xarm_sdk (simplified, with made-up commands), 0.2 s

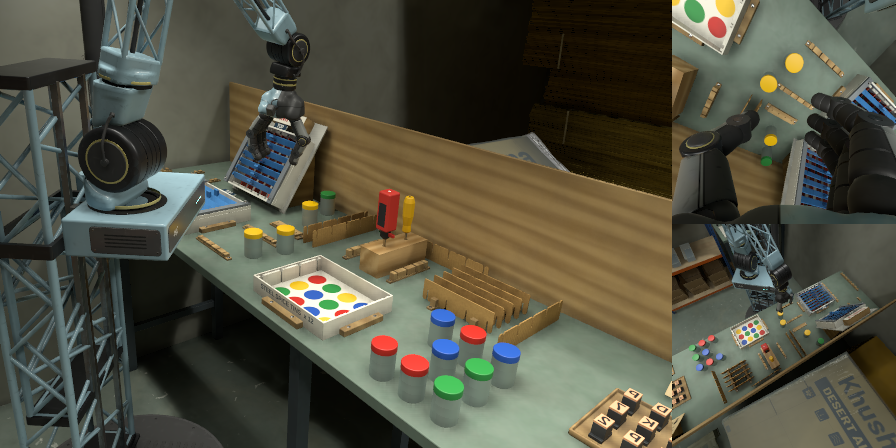R 349 331 287, -8 6 -100, -95 29 9, 66, tips 0 -46 176, 30 44 178, 0 43 179, -30 44 178. Base. Camera 480 -1136 672, 2 93 -37, 100 0 6
arm.set_servo_cartesian([348.9, 331.4, 286.9, 174.8, 2.0, -106.9])
arm.set_gripper_position(367)
arm.move_thumb(0.0, -46.1, 176.1)
arm.move_index(30.3, 43.9, 178.2)
arm.move_middle(0.0, 43.0, 178.6)
arm.move_ring(-30.3, 43.7, 178.5)
base.move(0.0, 0.0, 0.0)

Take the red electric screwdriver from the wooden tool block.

arm.set_servo_cartesian([388.1, 319.1, 286.6, 174.9, 1.7, -111.1])
arm.set_gripper_position(365)
arm.move_thumb(0.0, -46.0, 176.1)
arm.move_index(30.3, 43.6, 178.2)
arm.move_middle(0.0, 43.1, 178.5)
arm.move_ring(-30.3, 43.1, 178.4)
